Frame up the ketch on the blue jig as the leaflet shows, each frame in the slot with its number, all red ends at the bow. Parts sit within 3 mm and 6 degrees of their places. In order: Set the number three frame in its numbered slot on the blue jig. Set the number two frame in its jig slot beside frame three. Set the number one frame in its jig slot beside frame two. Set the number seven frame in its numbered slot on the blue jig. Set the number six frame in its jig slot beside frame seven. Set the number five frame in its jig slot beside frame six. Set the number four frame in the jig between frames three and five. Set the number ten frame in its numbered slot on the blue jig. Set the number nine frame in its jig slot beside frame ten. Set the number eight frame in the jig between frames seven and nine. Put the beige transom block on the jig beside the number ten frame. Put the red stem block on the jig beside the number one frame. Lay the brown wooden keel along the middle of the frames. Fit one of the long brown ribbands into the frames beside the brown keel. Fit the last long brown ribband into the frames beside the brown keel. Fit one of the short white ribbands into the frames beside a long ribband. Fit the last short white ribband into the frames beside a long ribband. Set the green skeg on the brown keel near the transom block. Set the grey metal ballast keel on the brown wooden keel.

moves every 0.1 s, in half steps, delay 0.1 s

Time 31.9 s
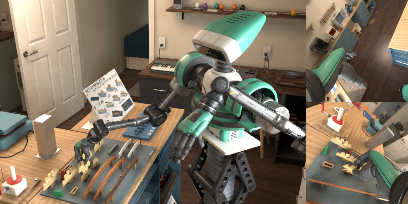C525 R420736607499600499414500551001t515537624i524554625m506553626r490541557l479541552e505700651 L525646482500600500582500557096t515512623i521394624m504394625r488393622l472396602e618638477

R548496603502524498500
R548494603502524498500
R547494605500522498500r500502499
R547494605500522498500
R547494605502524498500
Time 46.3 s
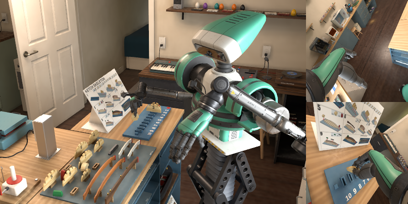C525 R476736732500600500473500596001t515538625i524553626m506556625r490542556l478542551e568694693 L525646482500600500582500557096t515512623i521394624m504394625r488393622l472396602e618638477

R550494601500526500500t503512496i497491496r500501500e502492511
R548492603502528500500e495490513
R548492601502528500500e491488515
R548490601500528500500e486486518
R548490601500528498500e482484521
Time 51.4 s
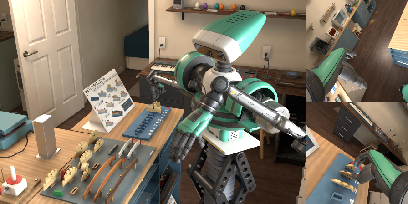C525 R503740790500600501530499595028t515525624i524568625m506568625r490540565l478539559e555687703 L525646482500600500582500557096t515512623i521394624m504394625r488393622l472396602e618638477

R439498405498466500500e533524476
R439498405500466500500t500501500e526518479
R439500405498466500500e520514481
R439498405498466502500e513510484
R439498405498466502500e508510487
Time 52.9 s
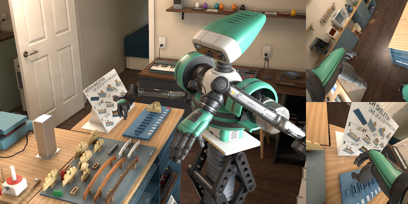C525 R454738713501600501441500581027t515526624i524568625m506568625r490540566l479539559e553694697 L525646482500600500582500557096t515512623i521394624m504394625r488393622l472396602e618638477

R439496405498468500500e453500501
R439496405500466502500e449500501
R440498407500466502500e445500498
R440496407498468500500e442498493
R440494407498468500500e437498488
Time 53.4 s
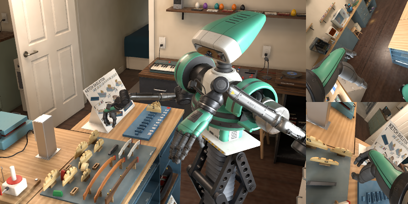C525 R437737688501600501419500559027t515526624i524568625m506568625r490540566l479539559e538694696 L525646482500600500582500557096t515512623i521394624m504394625r488393622l472396602e618638477

R442496410498468502500e440498485
R448498419500470502500
R456496433500476500500
R470498452498484500500
R483498472498490502500
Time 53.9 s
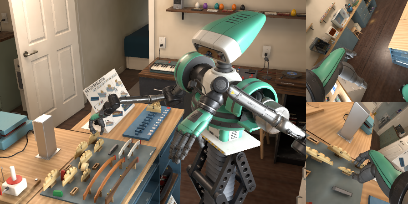C525 R424736666501600501407501536027t515526624i524568625m506568625r490540566l479539559e524693692 L525646482500600500582500557096t515512623i521394624m504394625r488393622l472396602e618638477

R492498488
hold
R500500500
R500500500500500500500
B501500500
B506505500
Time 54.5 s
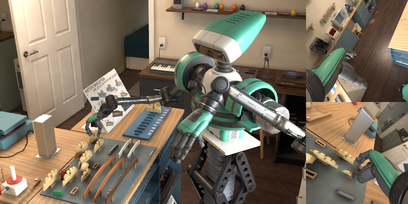C525 R422736664500600500406500533027t515526624i524568625m506568625r490540566l479539559e523694691 L525646482500600500582500557096t515512623i521394624m504394625r488393622l472396602e618638477

B515515499
B524525498
B531531498
B534533498
B532532498
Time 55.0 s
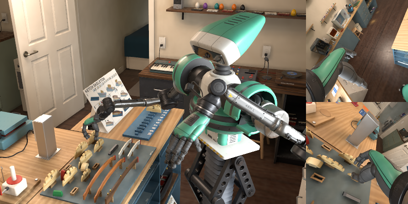C525 R418736653500600499406500534027t515526624i524568625m506568625r490540566l479539559e519693679 L521646471500600500582500557096t515512623i521394624m504394625r488393622l472396602e613638464

B525526499
B516516499
B506506499
hold
hold
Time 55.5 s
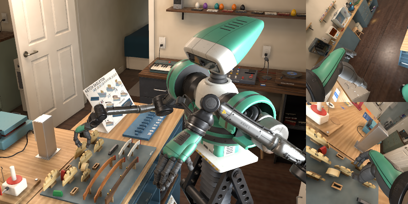C525 R412736637501600500406501534027t515526624i524568625m506568625r490540566l479539559e514693664 L513647454500600501583499556096t515512623i521394624m504394625r488393622l472396602e607638449

hold
hold
hold
hold
hold
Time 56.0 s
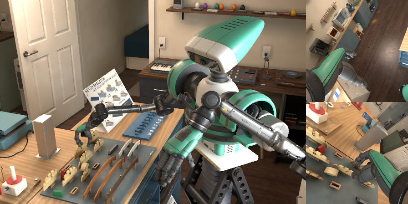C525 R412736638501600500406500534027t515526624i524568625m506568625r490540566l479539559e514693664 L514646455500600500583500556096t515512623i521394624m504394625r488393622l472396602e607638449

hold
hold
R498514500
R496528499
R498528500
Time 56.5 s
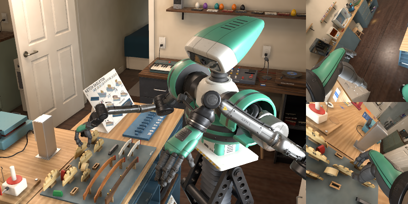C525 R412738638501600500406501534027t515526624i524568625m506568625r490540566l479539559e514694663 L514646455500600500583500556096t515512623i521394624m504394625r488393622l472396602e607638449

R500520500
R500512500
R500506500
hold
hold
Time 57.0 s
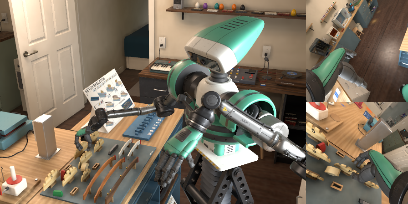C525 R412742638501600500406501534027t515526624i524568625m506568625r490540566l479539559e514695663 L514646455500600500583500556096t515512623i521394624m504394625r488393622l472396602e607638449

hold
hold
hold
R500510500500498500500t500502500i500497500m500498500
R500520498t500504500i500495500m500496500
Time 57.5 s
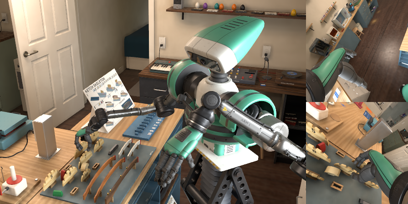C525 R412743638501600500406501534026t515526624i524568625m506567625r490540566l479539559e514695662 L514646455500600500583500556096t515512623i521394624m504394625r488393622l472396602e607638449

R500528498500498500500i500495500m500496500
R498532500t500504500i500495500m500496500
R500528500t500503500i500495500m500496500
R500518500t500503500i500494500m500496500
R500510500t500503500i500494500m500496500
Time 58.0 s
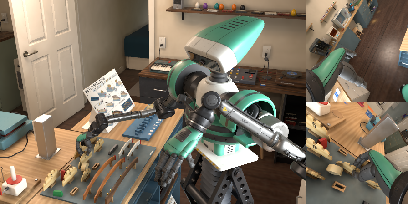C525 R412750638501600500406501533013t515532624i524559626m506561625r490540566l479539559e515697661 L514646455500600500583500556096t515512623i521394624m504394625r488393622l472396602e607638449

Rt500503500i500494500m500496500
Rt500504500i500494499m500495500
Rt500504500i500495499m500495500
Rt500499500i500499500m500495500
Rt500501500m500498500
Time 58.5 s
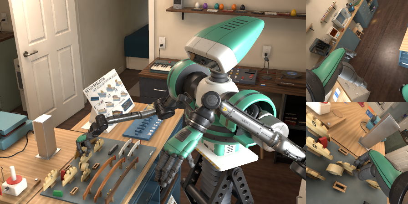C525 R412751638500600500406500533004t515534625i524553626m506554625r490540566l479539559e515697661 L514646455500600500583500556096t515512623i521394624m504394625r488393622l472396602e607638449

Rt500505499i499497499m500500499r500500499
R500496500t501511497i498495498m500499498r500500497l500500498
R500486500t501512496i498494498m500496498
R502472502r500500497l501500497
R503458505500502500500i499493497m499495498r500500497
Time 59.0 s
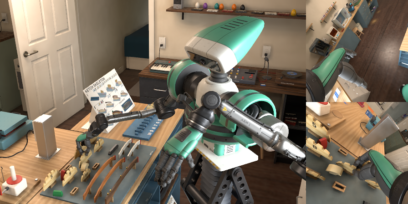C525 R412748638500600500406500533002t515537624i524553626m507554625r490540563l479539557e515696661 L514646455500600500583500556096t515512623i521394624m504394625r488393622l472396602e607638449

R508448510500504500500r500500497l501500498
R524450533500514500500r500500497l500500498
R542460559500524500500
R555474577500532500500i498494498r500500497l500500498
R561488585500536498500e557496523
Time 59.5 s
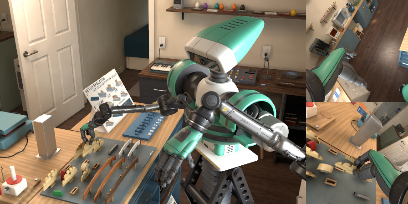C525 R420736649500600500412500548001t515536624i524553625m506554625r491540559l479539554e522694667 L514646455500600500583500556096t515512623i521394624m504394625r488393622l472396602e607638449

R563498589500538498500r499501498l500501498e558496517
R563500589500538500500e559500511
R565500589500538500500
R565502589500538498500r500501499l500501499
R565500589500538498500
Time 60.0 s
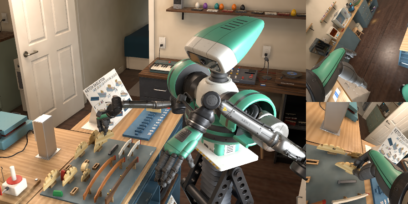C525 R437736673500600499434500575001t515537624i524553625m506554625r490541557l479541552e538694669 L514646455500600500583500556096t515512623i521394624m504394625r488393622l472396602e607638449

R565500589502538498500
R563500589502536498500r500502499l500501499e541498498
R563500587500536498500e537496499
R563500587500538500500e531498498
R565500588500538500500e527500495
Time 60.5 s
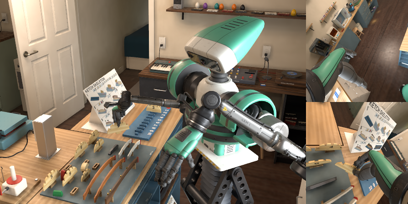C525 R454736697500600499464501593001t515537624i524553625m506554625r490543556l478542551e549694668 L514646455500600500583500556096t515512623i521394624m504394625r488393622l472396602e607638449

R565498589502538498500e521498496
R563498587502536498500e514496499
R561498587500536498500e510496500
R563500587500538500500e506498501
R563498587502538500500e501496504
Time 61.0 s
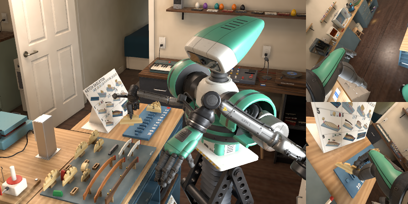C525 R471735721500600499498501600001t515537624i524553625m506554625r490543556l478542551e553694668 L514646455500600500583500556096t515512623i521394624m504394625r488393622l472396602e607638449

R563500587502536498500e497494507
R559500584500536498500e492492511
R556506580500534500500e488492512
R545516563502528500500
R532524545502520498500
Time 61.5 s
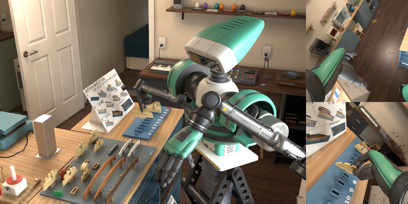C525 R487737742500600499529501596001t515537624i524553625m506554625r490543556l478542551e551692670 L514646455500600500583500556096t515512623i521394624m504394625r488393622l472396602e607638449

R518526524
R504520509
R500514500500500500500
hold
hold
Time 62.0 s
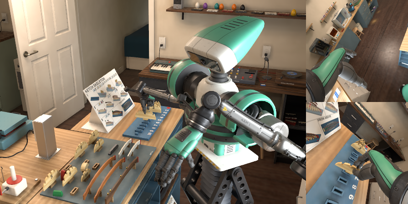C525 R489742745501600500533500594001t515537624i524553625m506554625r490543556l478542551e549693670 L514646455500600500583500556096t515512623i521394624m504394625r488393622l472396602e607638449

R498500500
hold
R500500500
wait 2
R500502500502502500500
R500506500504506499500
R498510498507508497500
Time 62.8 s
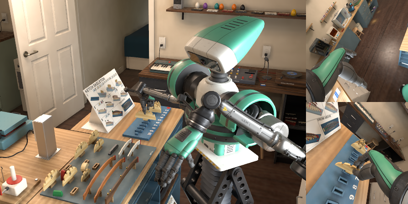C525 R489743746501600501535499594001t515537624i524553625m506554625r490543556l478542551e549693670 L514646455500600500583500556096t515512623i521394624m504394625r488393622l472396602e607638449

R498510500509508498500
R498510500507506497500
R500510500504504499500
R500510500
R500510500
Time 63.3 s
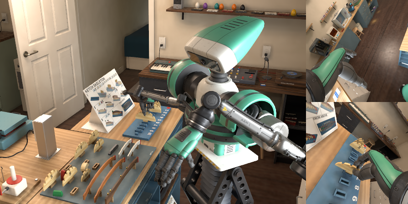C525 R489746746503600506539493592001t515537624i524553625m506554625r490543556l478542551e547694669 L514646455500600500583500556096t515512623i521394624m504394625r488393622l472396602e607638449

R500510500
R500512500
R500512500
R500508500
hold
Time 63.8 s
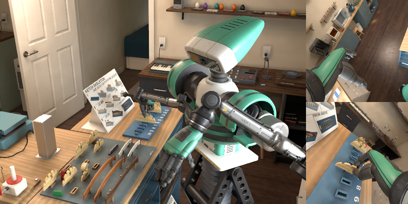C525 R489748746503600506539493592001t515537624i524553625m506554625r490543556l478542551e547694668 L514646455500600500583500556096t515512623i521394624m504394625r488393622l472396602e607638449

R500504498
hold
R500504500
hold
Rt501509497i498493497
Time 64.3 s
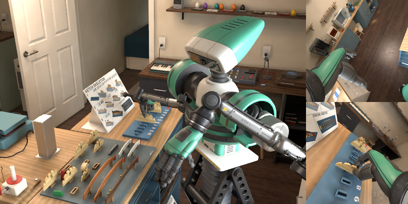C525 R489748746503600506539493592001t515537624i524553625m506554625r490543556l478542551e547694668 L514646455500600500583500556096t515512623i521394624m504394625r488393622l472396602e607638449

Rt500504499i499497499m500498499
R500502500t501500500i500501500m500501500
R500500500t500499500
Rt500499500i500502500m500502500
Rt500498500i500502500m500502500
R500498500t500497500i500503500m500503500
R500496500t500491500i500512500m500510500r500498503l500499501
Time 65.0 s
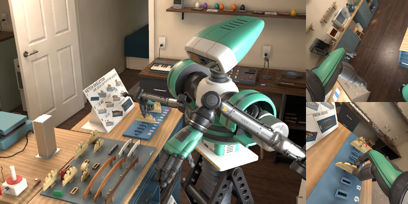C525 R489748746503600506539493592007t515534624i524555626m506556625r490543556l478542551e547694668 L514646455500600500583500556096t515512623i521394624m504394625r488393622l472396602e607638449

R500492500t500491500i500513500m500511500r500498506l501498505
R500482500t500495500r500498506l500498504
R498468498i500504500r500500503l501499506
R486458485498492500500r500500502e511490508
R466454467498482500500r500500502l501499504e513490508
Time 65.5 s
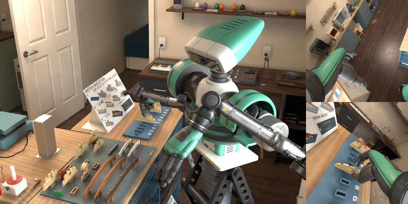C525 R488743745503600506538494592027t515526624i524568626m506568625r490541562l479540557e548693669 L514646455500600500583500556096t515512623i521394624m504394625r488393622l472396602e607638449

R448464450498472498500l500500502
R437480437498466498500r500500502l500500501
R431494432498462500500r500500502
R430500430498462500500
R430502430498462500500e494500501
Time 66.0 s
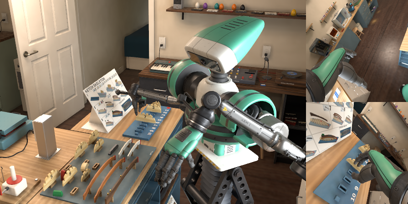C525 R473737730502600505510494599027t515526624i524568626m506568625r490540565l479539559e548694669 L514646455500600500583500556096t515512623i521394624m504394625r488393622l472396602e607638449

R429500432498462502500e491496504
R431500432498462502500e487498506
R430500430498462500500e481498505
R430502430496462499500e477498506
R429500432496460499500
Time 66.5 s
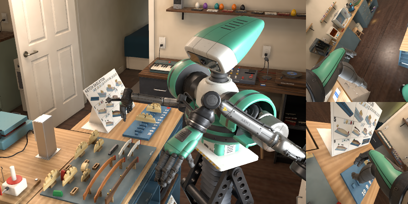C525 R454737711501600505475496597027t515526624i524568626m506568625r490540566l479539559e544693670 L514646455500600500583500556096t515512623i521394624m504394625r488393622l472396602e607638449

R431502432498462500500
R430500430498462502500
R430500430498462500500
R429500432498462500500e460490509
R429500432498462502500e456488508
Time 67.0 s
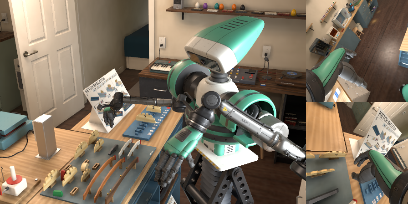C525 R435738692501600503442498582027t515526624i524568626m506568625r490540566l479539559e534692672 L514646455500600500583500556096t515512623i521394624m504394625r488393622l472396602e607638449

R432500430496462501500
R432500430496462499500
R429500432498462500500
R429500432498462500500
R431502432498462502500
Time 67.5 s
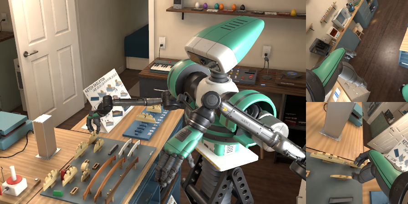C525 R416738673501600501417500556027t515526624i524568626m506568625r490540566l479539559e519689671 L514646455500600500583500556096t515512623i521394624m504394625r488393622l472396602e607638449

R440504440498466502500
R450508452498472502500
R467512467498482502500
R485514483498492500500
R495512495
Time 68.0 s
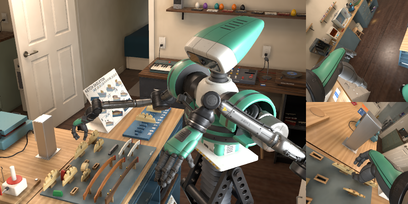C525 R403741660501600500406501534027t515526624i524568626m506568625r490540566l479539559e510689667 L514646455500600500583500556096t515512623i521394624m504394625r488393622l472396602e607638449

R498508500
R500504500
hold
hold
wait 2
R502510500t500503500i500496500m500498500
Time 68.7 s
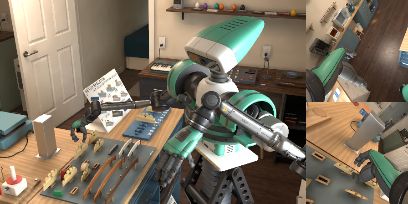C525 R403742660501600500406501534027t515526624i524568626m506568625r490540566l479539559e509689666 L514646455500600500583500556096t515512623i521394624m504394625r488393622l472396602e607638449

R502520500t500504500i500495500m500496500
R500528500t500504500i500494500
R498530500500500502500t500504500i500494500m500496500
R500526500t500503500i500494500m500496500
R502518500t500503500i500494499m501496500
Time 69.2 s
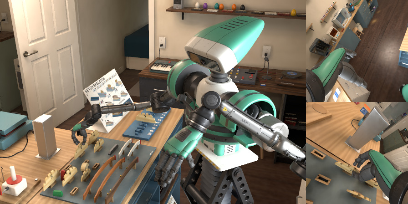C525 R403748660500600499406500534016t515531624i524561626m506563625r490540566l479539559e510691664 L514646455500600500583500556096t515512623i521394624m504394625r488393622l472396602e607638449

R500510500t500503500i500494499m501496500
Rt500504500i500495500m500496500
R500498500t500504500m500495500
Rt500504500i500496500m500495500
Rt500499500i499500500m500495500
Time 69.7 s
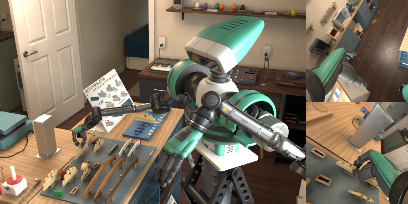C525 R403750660500600499406500534005t515535624i524554626m506557625r490540566l479539559e510691664 L514646455500600500583500556096t515512623i521394624m504394625r488393622l472396602e607638449

Rm500495500
Rt500506498i499497499m500500499
R500498500t501512496i499494498m499499498r500500498l500500498
R500488500t501515496i499493498m499498498r500500497
R500472500t501512497m499496498l501500497
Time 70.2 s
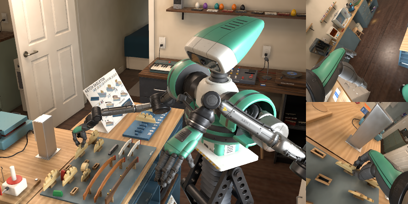C525 R403750660500600499406500534002t515536624i523553626m506554625r490540565l479539558e510691664 L514646455500600500583500556096t515512623i521394624m504394625r488393622l472396602e607638449

R502456500r500500497
R505444505500502500500m500495498r500500497l501501498e504478523
R520434522500510500500l500500498e516476532
R539434542500518498500r500500497l500500498
R556452559500528498500
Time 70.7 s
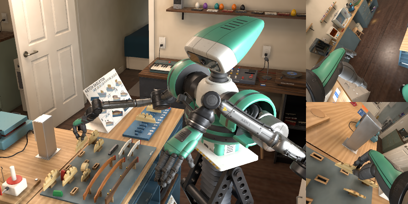C525 R406736663500600500408500538001t515537624i524553626m506554625r490540560l479540555e514687671 L514646455500600500583500556096t515512623i521394624m504394625r488393622l472396602e607638449

R568472572500534500500r500501497l500501498
R575486577500536500500
R575490577500538498500
R575492579500538498500i498493497r499501499l500501498
R575494579500538498500
